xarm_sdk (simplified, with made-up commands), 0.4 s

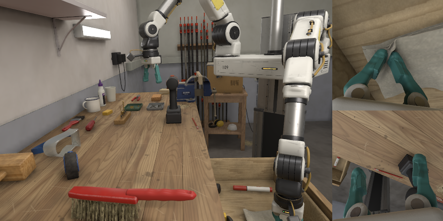R 453 -262 1113, 0 0 -100, 0 -100 0, 72. L 460 306 732, -1 3 -100, 27 -96 -3, 2. Camera 1056 519 1238, -63 -73 -25, -75 66 -5
right.set_servo_cartesian([453.2, -262.1, 1112.7, -180.0, 0.1, 0.0])
right.set_gripper_position(850)
left.set_servo_cartesian([460.1, 305.7, 731.8, -178.4, 0.1, 15.9])
left.set_gripper_position(24)

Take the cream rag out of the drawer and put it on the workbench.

right.set_servo_cartesian([453.2, -262.1, 1112.6, -180.0, 0.1, 0.0])
left.set_servo_cartesian([460.1, 305.0, 750.3, -178.4, 0.0, 15.9])
left.set_gripper_position(35)
